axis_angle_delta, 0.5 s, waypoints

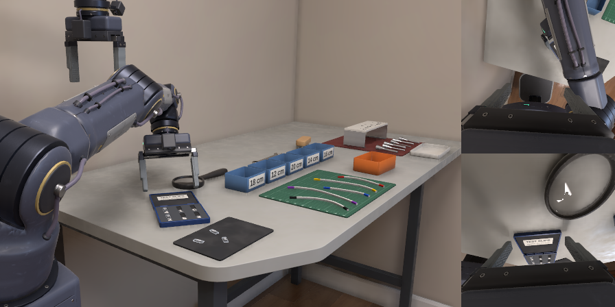R 585 -78 32, -38 -35 -86, 67 -74 0, 110. L 446 7 288, 0 0 -100, 0 -100 0, 110. Camera -301 -672 358, 87 43 -23, 44 -90 1

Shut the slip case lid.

right position: 0.0 0.0 -1.4; gripper: 10.1
left position: 0.1 -0.1 0.0; rotation: -0.27 -0.89 0.36 0.1
